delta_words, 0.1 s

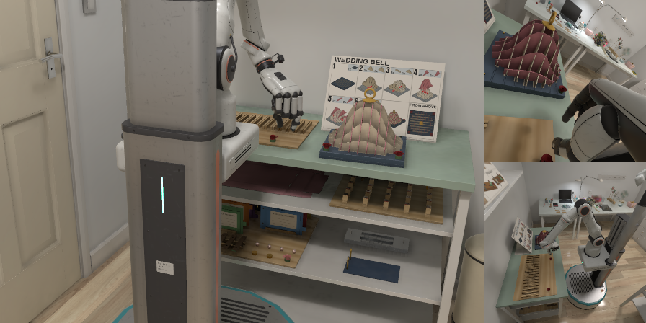R 164 530 1792, 3 100 -4, 67 -5 -74, 20, tips 21 37 176, 21 96 178, 9 61 104, -14 57 93, -31 56 84. Base. Camera 1372, 1 35 94, 100 -2 0

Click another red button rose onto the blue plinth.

R left 29 down 3 away 21 ccw 10 tipleft 1 close 1t500500500i500499500m500501500r500500500l500500500 B500500500
